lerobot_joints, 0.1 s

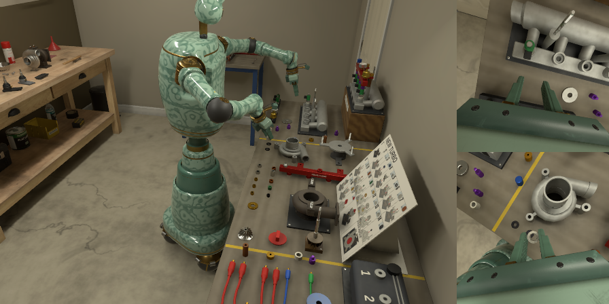R joints 84 54 -104 130 -148 63 -153, 404 -139 89, 35 34 -87, 69 -72 0, 23. L joints 74 67 -76 104 97 -89 65, 498 379 124, 27 2 -96, 4 -100 -1, 37. Torso joints 374. Base. Camera 548 -1609 851, -19 84 -50, 97 23 0
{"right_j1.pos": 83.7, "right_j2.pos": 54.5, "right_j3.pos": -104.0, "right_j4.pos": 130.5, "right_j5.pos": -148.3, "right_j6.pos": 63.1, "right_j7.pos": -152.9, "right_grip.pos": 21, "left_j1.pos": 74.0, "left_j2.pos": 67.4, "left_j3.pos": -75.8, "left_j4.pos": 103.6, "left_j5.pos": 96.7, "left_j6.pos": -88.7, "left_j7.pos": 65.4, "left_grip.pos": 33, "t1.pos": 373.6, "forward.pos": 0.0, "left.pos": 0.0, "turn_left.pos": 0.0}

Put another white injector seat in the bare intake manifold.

{"right_j1.pos": 84.1, "right_j2.pos": 44.4, "right_j3.pos": -101.8, "right_j4.pos": 124.8, "right_j5.pos": -149.5, "right_j6.pos": 67.5, "right_j7.pos": -148.5, "right_grip.pos": 0, "left_j1.pos": 71.8, "left_j2.pos": 73.1, "left_j3.pos": -76.7, "left_j4.pos": 115.9, "left_j5.pos": 94.8, "left_j6.pos": -88.4, "left_j7.pos": 72.3, "left_grip.pos": 32, "t1.pos": 373.5, "forward.pos": 0.1, "left.pos": 0.0, "turn_left.pos": 0.0}
